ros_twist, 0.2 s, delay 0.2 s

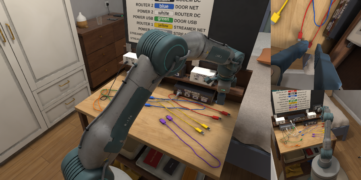R 639 -342 101, 28 -5 -96, 96 0 28, 24. Base. Camera -169 -275 645, 74 37 -56, 41 -91 -5

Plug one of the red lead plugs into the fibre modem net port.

twist: {linear: {x: 0.006, y: -0.033, z: -0.061}, angular: {x: 0.00, y: 0.01, z: -0.25}}
gripper: {position: 0.024}
cmd_vel: {linear: {x: 0.000, y: 0.000}, angular: {z: 0.00}}
